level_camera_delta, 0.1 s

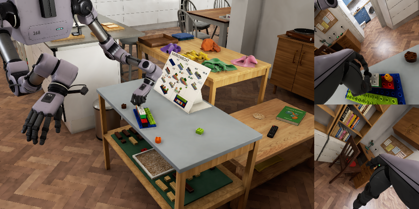R -348 528 792, -16 96 -25, -18 -27 -95, 96, tips 15 -12 123, 26 105 124, 5 106 125, -16 106 122, -40 102 103. L -101 798 1521, -3 100 -4, 72 5 69, 3, tips 15 -32 108, 22 -57 109, 5 -45 63, -12 -43 56, -28 -40 51. Base. Camera 869, 0 46 89, 100 -1 0

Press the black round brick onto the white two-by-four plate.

R500500500t500500500i500500500r500500500 L500502500500500500497t502490496i499510495m500500500r500500500l500500500 B500500500
